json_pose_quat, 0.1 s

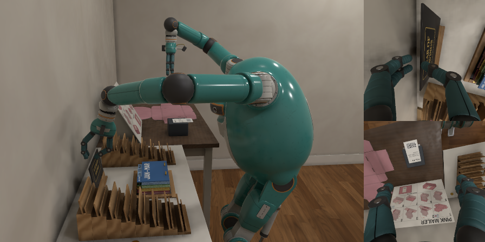R 387 -343 367, 1 0 -100, 0 100 0, 126, tips 0 -75 146, 12 74 147, -12 74 147. L 625 259 129, 29 3 -96, -95 -13 -30, 17, tips 0 2 142, 12 -33 147, -12 -32 147. Base. Camera 285 1313 576, 2 -96 -28, -100 -3 1
{"right": {"position": [0.387, -0.343, 0.367], "rotation": [0.003, -0.001, 1.000, -0.002], "gripper": 0.126, "thumb": [0.000, -0.075, 0.146], "index": [0.012, 0.074, 0.147], "middle": [-0.012, 0.074, 0.147]}, "left": {"position": [0.625, 0.259, 0.129], "rotation": [0.110, -0.743, 0.652, -0.101], "gripper": 0.017, "thumb": [0.000, 0.002, 0.142], "index": [0.012, -0.033, 0.147], "middle": [-0.012, -0.032, 0.147]}, "base": [0.000, 0.000, 0.000]}

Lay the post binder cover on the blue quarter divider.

{"right": {"position": [0.386, -0.343, 0.367]}, "left": {"position": [0.621, 0.259, 0.111], "rotation": [0.111, -0.743, 0.652, -0.100], "middle": [-0.012, -0.033, 0.147]}}
